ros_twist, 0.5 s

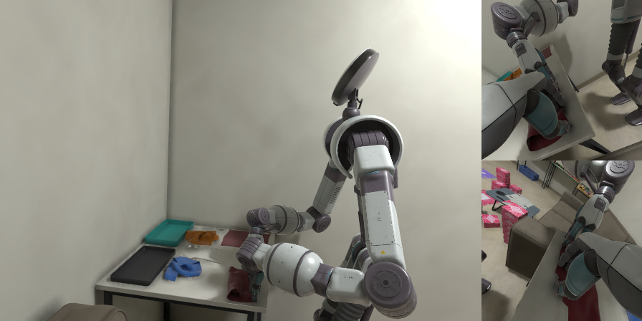R 379 84 20, 0 2 -100, 1 100 2, 37, tips 22 29 153, 30 87 154, 6 86 154. L 367 221 22, 0 -5 -100, -7 100 -5, 38, tips 21 -29 153, 30 -88 155, 6 -87 155. Base. Camera 266 1400 704, 16 -98 -14, -98 -17 6

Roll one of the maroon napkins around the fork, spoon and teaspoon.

right_twist: {linear: {x: 0.000, y: 0.001, z: -0.001}, angular: {x: 0.00, y: 0.00, z: 0.00}}
right_gripper: {position: 0.034}
right_thumb: {thumb_x: 0.000, thumb_y: 0.010, thumb_z: 0.000}
right_index: {index_x: 0.000, index_y: -0.005, index_z: -0.001}
right_middle: {middle_x: 0.001, middle_y: -0.013, middle_z: -0.002}
left_twist: {linear: {x: 0.000, y: 0.000, z: 0.000}, angular: {x: 0.00, y: 0.00, z: 0.00}}
left_gripper: {position: 0.034}
left_thumb: {thumb_x: 0.001, thumb_y: -0.010, thumb_z: -0.001}
left_index: {index_x: 0.000, index_y: 0.006, index_z: 0.000}
left_middle: {middle_x: 0.001, middle_y: 0.017, middle_z: -0.002}
cmd_vel: {linear: {x: 0.000, y: 0.000}, angular: {z: 0.000}}
